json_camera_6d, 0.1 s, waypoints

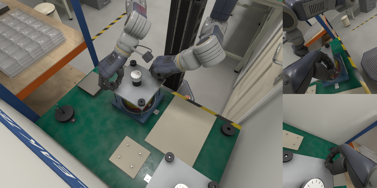R -106 -32 651, -4 58 81, -82 44 -36, 4, tips 23 41 121, 23 53 123, 9 66 126, -10 41 57, -22 41 52. L 80 -69 676, -5 51 86, 89 41 -19, 10, tips 27 -37 123, 23 -61 124, 5 -63 125, -10 -41 57, -22 -41 52. Base. Camera 691, -2 -54 -84
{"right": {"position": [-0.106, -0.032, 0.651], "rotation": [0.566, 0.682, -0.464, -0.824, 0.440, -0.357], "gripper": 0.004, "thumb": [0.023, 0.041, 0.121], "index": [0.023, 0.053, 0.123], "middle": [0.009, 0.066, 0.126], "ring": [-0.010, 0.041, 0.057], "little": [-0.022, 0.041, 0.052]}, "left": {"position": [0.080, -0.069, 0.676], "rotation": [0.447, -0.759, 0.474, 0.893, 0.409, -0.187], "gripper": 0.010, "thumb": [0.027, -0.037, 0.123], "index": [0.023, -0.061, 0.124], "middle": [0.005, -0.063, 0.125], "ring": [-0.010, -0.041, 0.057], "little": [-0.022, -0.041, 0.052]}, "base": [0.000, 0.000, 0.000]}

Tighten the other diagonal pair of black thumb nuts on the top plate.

{"right": {"position": [-0.112, -0.037, 0.655], "rotation": [0.558, 0.694, -0.455, -0.829, 0.436, -0.351], "gripper": 0.000, "thumb": [0.022, 0.063, 0.110], "index": [0.021, 0.046, 0.120], "middle": [0.005, 0.042, 0.115], "ring": [-0.010, 0.041, 0.057], "little": [-0.021, 0.041, 0.052]}, "left": {"position": [0.080, -0.068, 0.674], "rotation": [0.437, -0.758, 0.483, 0.898, 0.396, -0.191], "gripper": 0.000, "thumb": [0.009, -0.060, 0.111], "index": [0.022, -0.048, 0.119], "middle": [0.006, -0.049, 0.119], "ring": [-0.010, -0.041, 0.057], "little": [-0.021, -0.040, 0.052]}, "base": [0.000, 0.000, -0.001]}
